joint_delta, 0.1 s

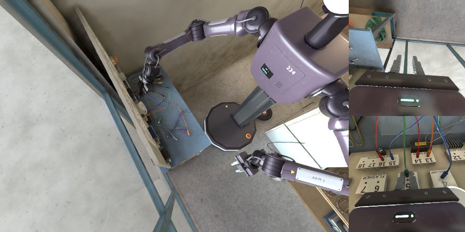R joints 44 48 -34 74 -61 -35 82, 660 -370 217, 52 0 -86, 0 100 0, 11. L joints 57 73 -80 123 -63 -32 131, 407 269 165, 30 0 -96, 0 100 0, 30. Torso joints 859. Base. Camera 677 137 1125, -12 -29 -95, -87 50 -4

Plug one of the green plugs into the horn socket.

R520483493469508497482489 B500500500
